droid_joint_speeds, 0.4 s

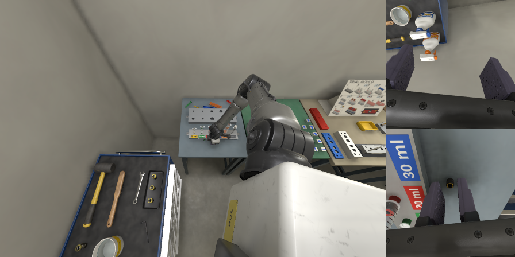R joints 8 72 -79 94 41 -29 20, 174 -494 36, 0 0 -100, -48 88 0, 21. L joints 16 107 6 113 114 -103 25, 338 487 673, 0 0 -100, 0 100 0, 94. Torso joints 647. Base. Head -71 60. Camera 182 -64 920, 16 -48 -86, -95 -32 0

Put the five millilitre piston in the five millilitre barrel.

[0.01, -0.10, -0.01, -0.14, 0.04, 0.04, -0.06, 0.77, 0.00, 0.00, 0.00, 0.00, 0.00, 0.00, 0.00, 0.00, 0.000, 0.000, 0.000, 0.000, 0.00, 0.00]
